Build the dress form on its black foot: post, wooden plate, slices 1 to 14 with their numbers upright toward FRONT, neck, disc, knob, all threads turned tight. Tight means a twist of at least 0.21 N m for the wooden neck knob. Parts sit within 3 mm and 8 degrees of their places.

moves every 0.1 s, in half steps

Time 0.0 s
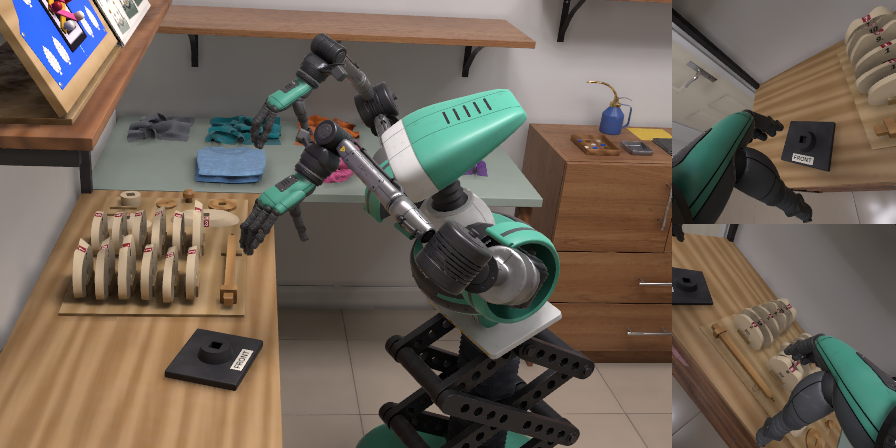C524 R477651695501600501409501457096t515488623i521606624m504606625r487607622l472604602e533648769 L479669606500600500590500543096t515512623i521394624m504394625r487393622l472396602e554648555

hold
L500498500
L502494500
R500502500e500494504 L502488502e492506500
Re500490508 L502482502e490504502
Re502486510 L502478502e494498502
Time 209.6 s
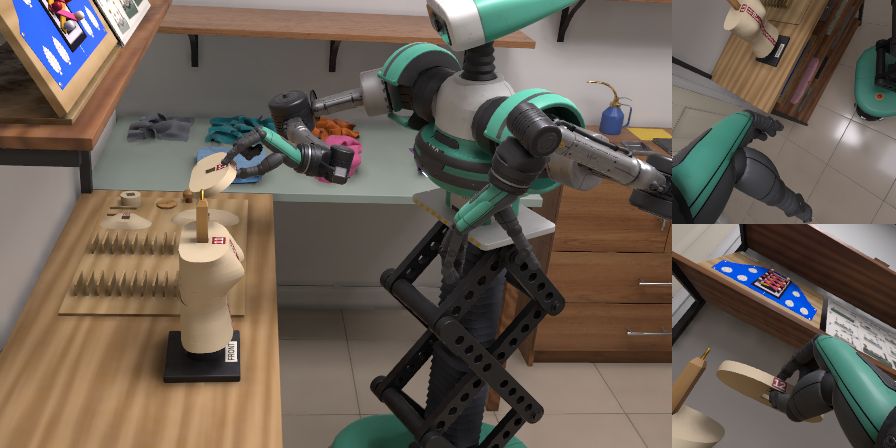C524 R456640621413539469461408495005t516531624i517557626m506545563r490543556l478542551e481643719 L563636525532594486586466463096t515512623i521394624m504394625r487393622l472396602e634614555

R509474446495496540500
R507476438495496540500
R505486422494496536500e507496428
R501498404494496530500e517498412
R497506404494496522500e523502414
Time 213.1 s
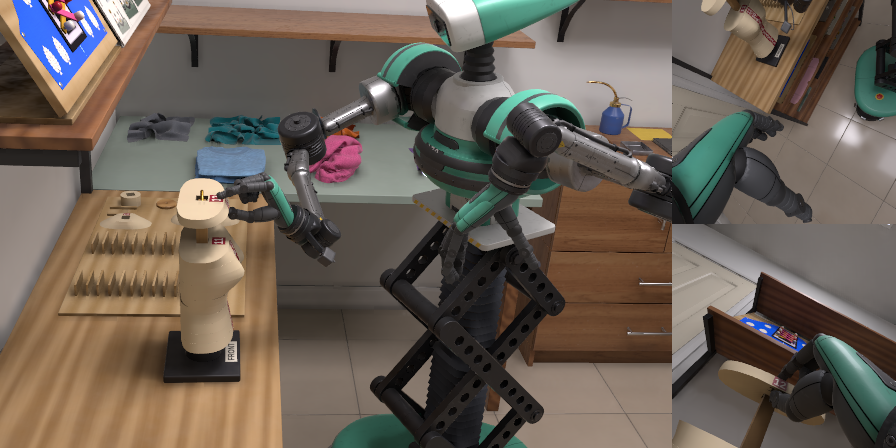C524 R456646591406499465503400494005t516531624i516558626m506545563r490543556l478542551e488648691 L563636525531594487586466463096t515512623i521394624m504394625r487393622l472396602e634614555

Rt500499500i500501500e500496498
Ri500501500
Rt501498500i500502500
Rt501498500i500502500
Rt500494500i499507499m500500502r500499501l500499501
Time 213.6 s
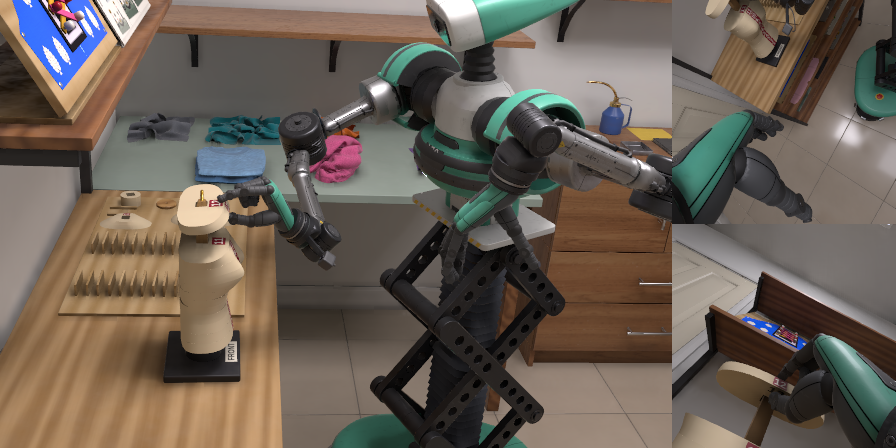C524 R457648592406499465503400493009t516529624i516561626m506545563r490543556l478542551e488648691 L563636525531594487586466463096t515512623i521394624m504394625r487393622l472396602e634614555

Rt499492500i499509499m500501504r500497503
Rt499494500m500500505r500498506l501498505
Rm500497505l501499503
Ri500501500m500498505r500500503l501499506
R500506500494498498500m500500505r500500502
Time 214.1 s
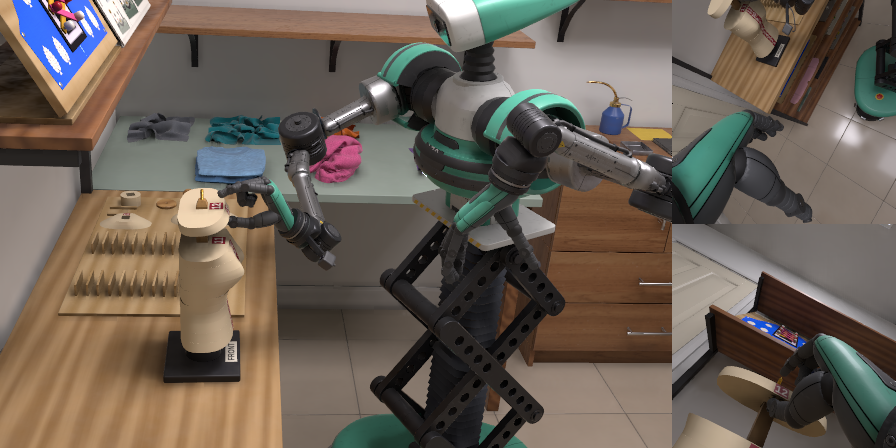C524 R457648592406499465503400493020t515521624i515570625m507543570r490540562l479540556e488648691 L563636524532594487586466463096t515512623i521394624m504394625r487393622l472396602e634614555

R502516498488498494500r500500502l500499504
R506528498488498494500m500500502r500500502
R510532498m500500502r500500502
R514530502r500500502
R520522504
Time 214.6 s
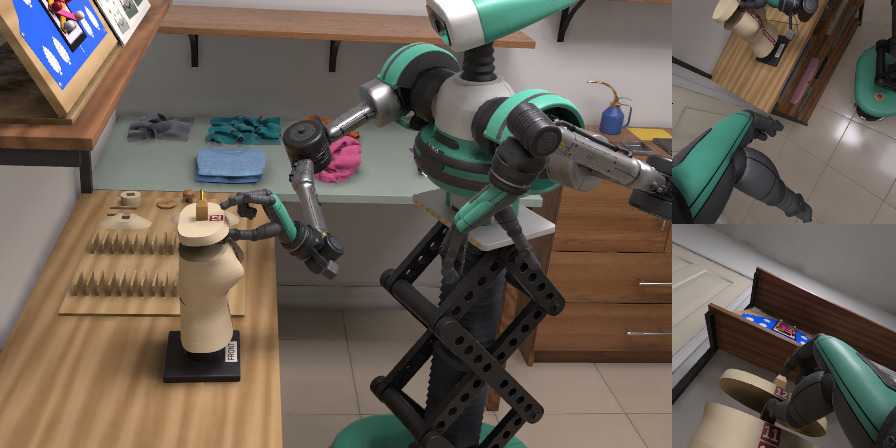C524 R458654591407500464500400500021t515521624i515570625m507543574r490540565l478539559e491652689 L563636524532594487586466463096t515512623i521394624m504394625r487393622l472396602e634614555

R524518504
R528516504
R530516504
R528514504
R518510502t500502500
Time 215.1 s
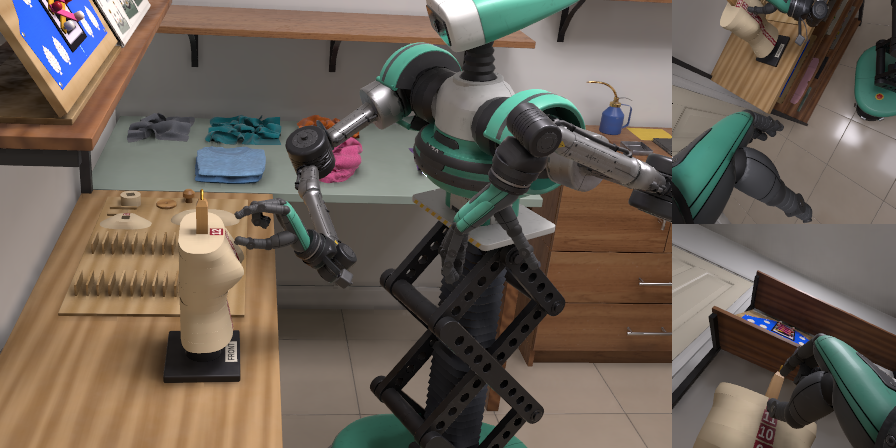C524 R465658592407500464500400500021t515521624i515570625m507544574r490540566l478539559e493655688 L563636524531594487586466463096t515512623i521394624m504394625r487393622l472396602e634614555

Rt500503500
hold
hold
hold
R508488516e498512520
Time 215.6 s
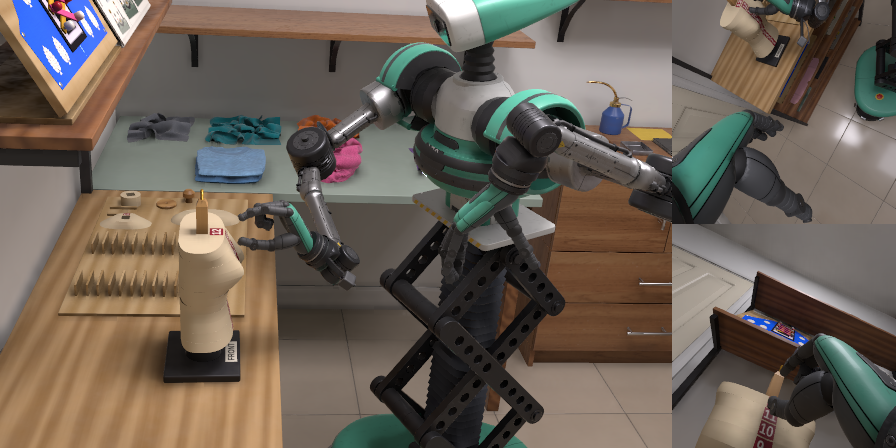C524 R466659592407500464500400500018t516524624i515570625m507544574r490540566l478539559e493655688 L563636524532594487586466463096t515512623i521394624m504394625r487393622l472396602e634614555

R518476534e491516540
R527466550502496496500e479508558
R527464556506492492500
R521472548510486484500
R510486536514480478500
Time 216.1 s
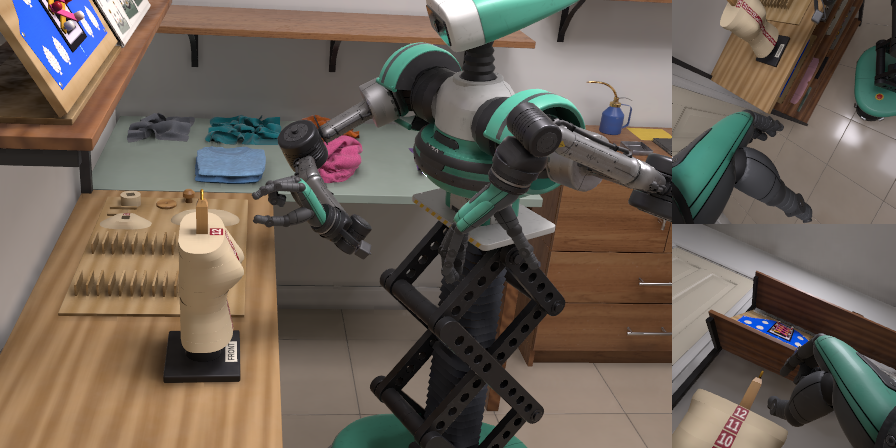C524 R472652603410510457492400494018t516524624i515570625m507544574r490540566l478539559e488656702 L563636525531594487586466463096t515512623i521394624m504394625r487393622l472396602e634614555

R506494526516476476500
R506496524516476476500
R506494524516476476500e481470562
R506494524516476476500
R504494524516478476500
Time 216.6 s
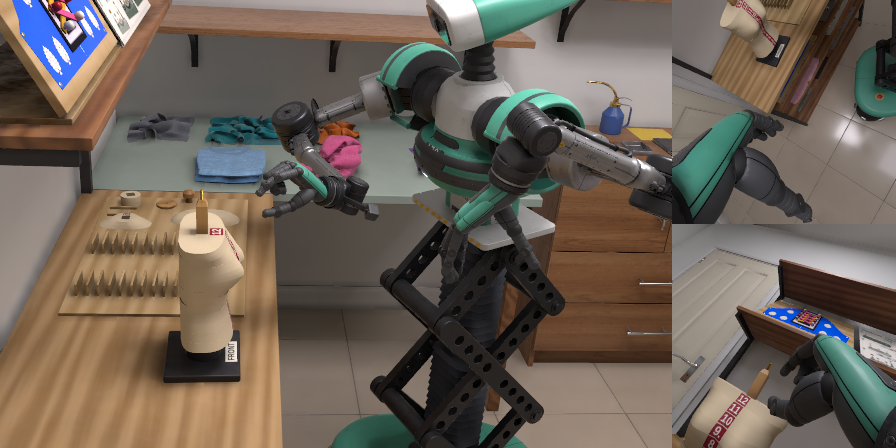C524 R474652609425535443474406477018t516524624i515570625m507544574r490540566l478539559e483650718 L563636525531594487586466463096t515512623i521394624m504394625r487393622l472396602e634614555

R504496524516480478500
R502496518512484482500
R502498512510488486500
R502498506
R502498502502496498500
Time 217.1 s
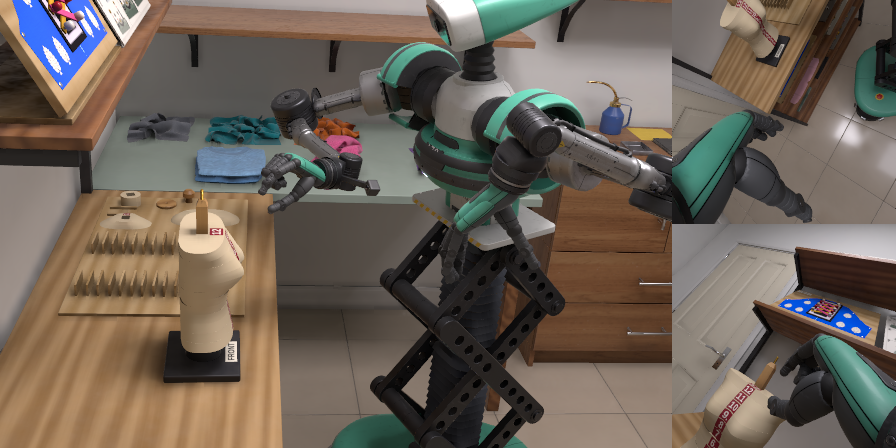C524 R475652612436548440466412467018t516524624i515570625m507544574r490540566l478539559e482645728 L563636525532594487586466463096t515512623i521394624m504394625r487393622l472396602e634614555

hold
hold
B499500499
B492503490
B481509475
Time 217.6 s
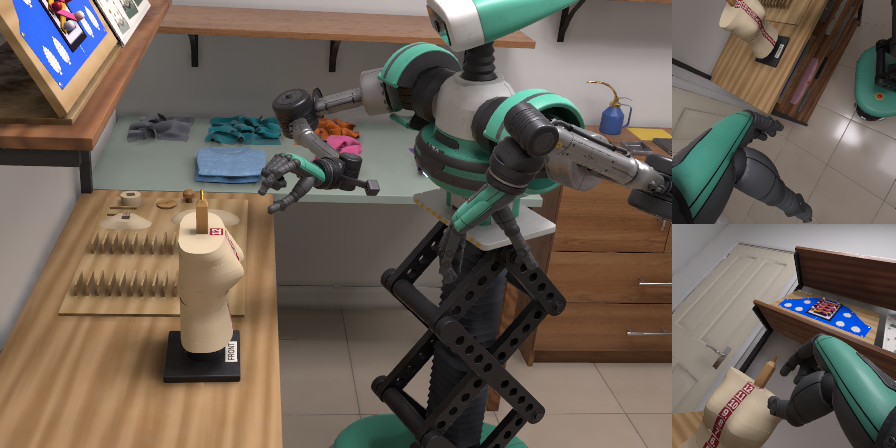C524 R475652614436548440465412467018t516524624i515570625m507544574r490540566l478539559e483645730 L561636525532594486586465462096t515512623i521394624m504394625r487393622l472396602e634614555

B470515460
B467516456
B471513464
B484507480
hold
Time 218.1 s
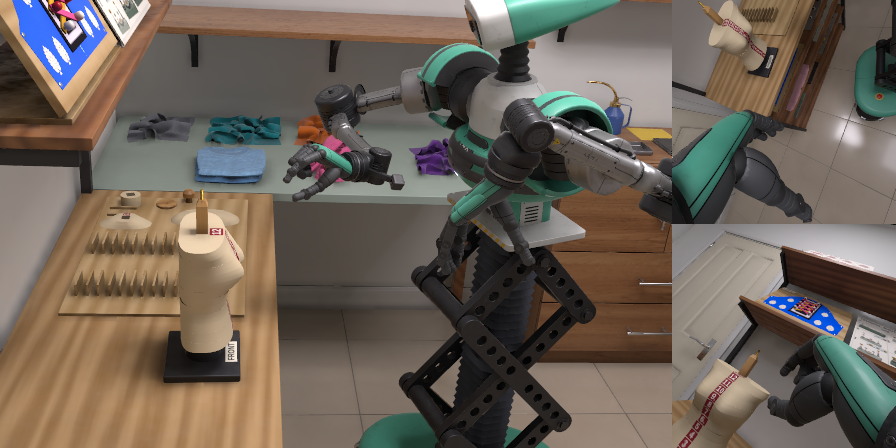C524 R486651626429547448463412471018t516524624i515570625m507544574r490540566l478539559e505645741 L562635528529594483581466452096t515512623i521394624m504394625r487393622l472396602e635614550

hold
hold
hold
hold
hold
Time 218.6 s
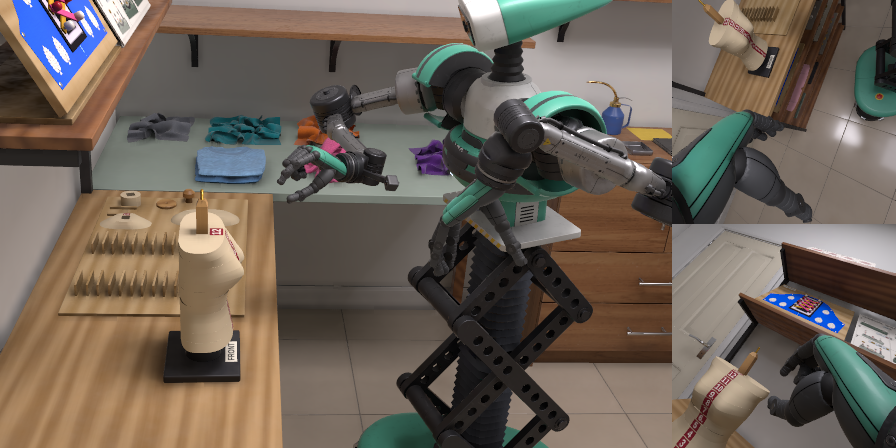C524 R483652626429548448462412471018t516524624i515570625m507544574r490540566l478539559e505645741 L560636528529594483581466452096t515512623i521394624m504394625r487393622l472396602e634614550

hold
hold
hold
hold
R494504518500508496500
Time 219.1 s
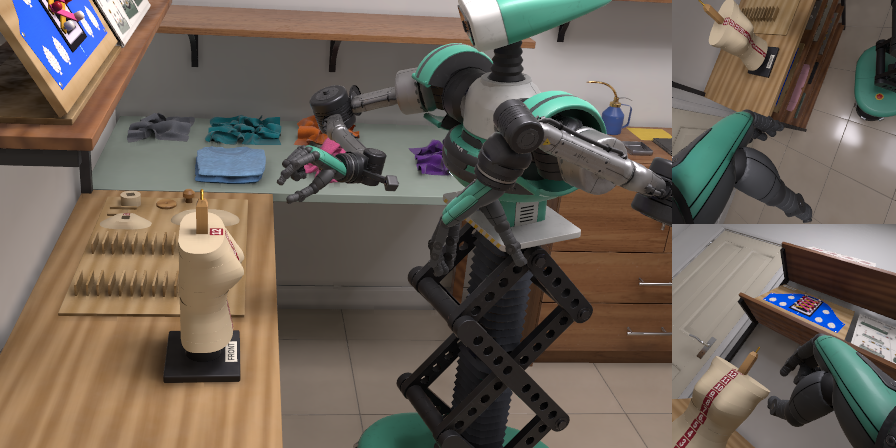C524 R483652626430548448462412471018t516524624i515570625m507544574r490540566l478539559e505645741 L559636528530594483581466452096t515512623i521394624m504394625r487393622l472396602e634614550

R485508538500516492500
R473516562500526486500
R465520574500532484500e510502528
R461524585500538480500e510500530
R461522587500538480500e512500528
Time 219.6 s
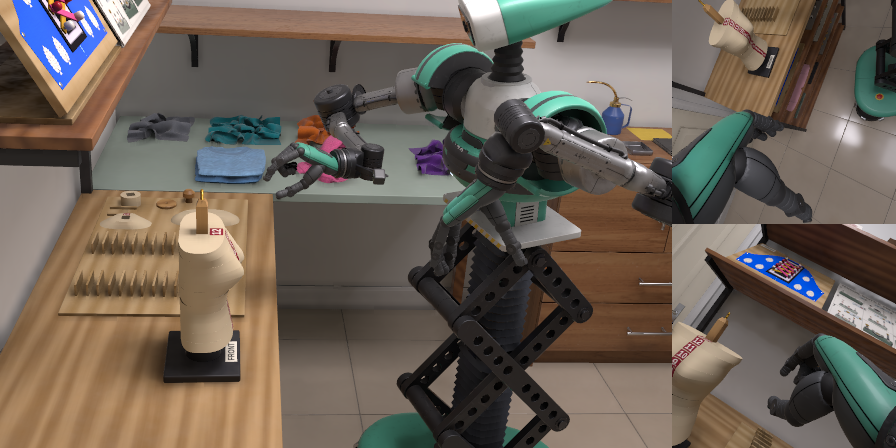C524 R475657644426557466445418483018t516524624i515570625m507544574r490540566l478539559e507646747 L559636528530594483581466452096t515512623i521394624m504394625r487393622l472396602e634614550

R461522587500540480500e512502528
R461524587500540482500e512502526
R459522587500540482500e510498526
R459524587500538480500e510496526
R457524589498538480500e512494526
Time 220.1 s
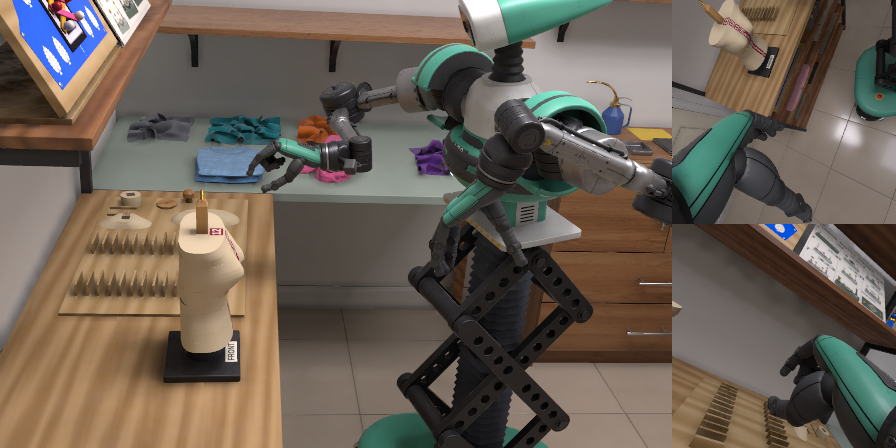C524 R466663666429570490430429505018t516524624i515570625m507544574r490540566l478539559e510646755 L560636528530594483581466452096t515512623i521394624m504394625r487393622l472396602e634614550

R457524589496538480500e512494526
R457522589494538482500e514494526
R457524589494540482500e512494526
R455522591492540484500e514494526
R457524591490538484500e514492526
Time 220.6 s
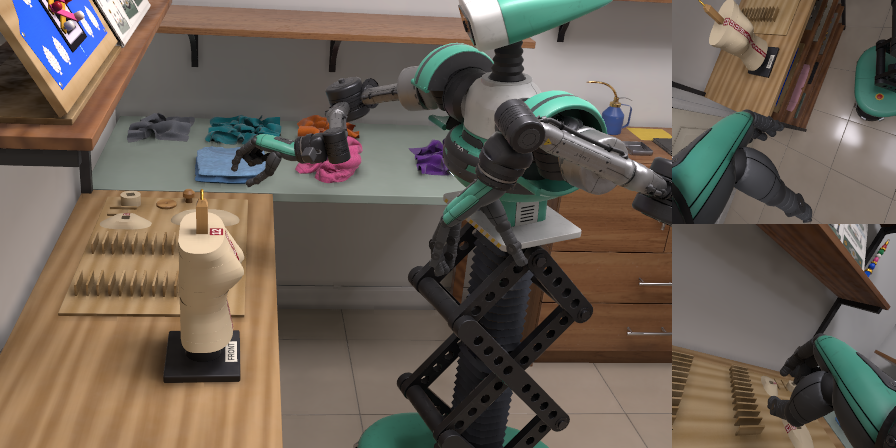C524 R455670689440579507426441533018t516524624i515570625m507544574r490540566l478539559e514644762 L560636528530594483581466452096t515512623i521394624m504394625r487393622l472396602e634614550

R457524591488538486500e514492526
R457522591486538486500e514492524
R455524589486538486500e512492520
R457526591486538486500
R457532589486538488500
